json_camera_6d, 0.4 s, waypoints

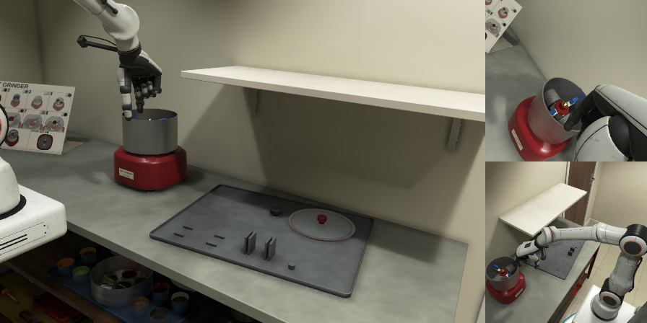R -331 -160 1228, -3 94 33, 8 -33 94, 57, tips 22 8 177, 22 110 178, 9 62 105, -14 57 93, -31 55 84. Base. Camera 1355, 5 -95 -32
{"arm": {"position": [-0.331, -0.160, 1.228], "rotation": [-0.996, -0.058, 0.069, 0.084, -0.326, 0.942], "gripper": 0.057, "thumb": [0.022, 0.008, 0.177], "index": [0.022, 0.110, 0.178], "middle": [0.009, 0.062, 0.105], "ring": [-0.014, 0.057, 0.093], "little": [-0.031, 0.055, 0.084]}, "base": [0.000, 0.000, 0.000]}

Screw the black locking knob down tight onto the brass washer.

{"arm": {"position": [-0.286, -0.084, 1.185], "rotation": [-0.996, -0.062, 0.070, 0.087, -0.333, 0.939], "gripper": 0.038, "thumb": [0.022, 0.025, 0.177], "index": [0.022, 0.105, 0.178], "middle": [0.009, 0.062, 0.105], "ring": [-0.014, 0.056, 0.093], "little": [-0.030, 0.055, 0.084]}, "base": [0.000, 0.000, 0.000]}
